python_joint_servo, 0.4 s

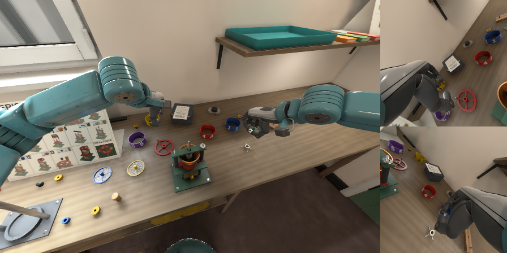R joints 119 65 -114 123 67 -48 43, 495 -228 167, 4 2 -100, 90 43 4, 6, tips 18 31 107, 18 60 108, 7 45 63. L joints 88 35 -68 119 52 -96 69, 510 109 218, 2 -1 -100, -100 8 -2, 17, tips 17 -24 106, 17 -69 107, 6 -44 74. Torso joints 267. Base. Head 0 45. Camera 165 0 524, 71 0 -71, 0 -100 0
right.servo_j([2.069, 1.133, -1.995, 2.153, 1.169, -0.837, 0.752])
right.gripper.move(0.006)
right.move_thumb(0.018, 0.031, 0.107)
right.move_index(0.018, 0.060, 0.108)
right.move_middle(0.007, 0.045, 0.063)
left.servo_j([1.538, 0.614, -1.186, 2.072, 0.910, -1.674, 1.203])
left.gripper.move(0.017)
left.move_thumb(0.017, -0.024, 0.106)
left.move_index(0.017, -0.069, 0.107)
left.move_middle(0.006, -0.044, 0.074)
torso.move(0.267)
base.move(0.000, 0.000, 0.000)
head.move(0.001, 0.785)

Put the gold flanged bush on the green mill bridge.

right.servo_j([2.209, 1.011, -1.940, 2.233, 1.303, -0.932, 0.838])
right.gripper.move(0.000)
right.move_thumb(0.019, 0.040, 0.102)
right.move_index(0.020, 0.050, 0.103)
left.servo_j([1.491, 0.754, -1.175, 1.934, 0.851, -1.622, 1.193])
left.move_index(0.017, -0.070, 0.107)
left.move_middle(0.007, -0.044, 0.073)
torso.move(0.265)
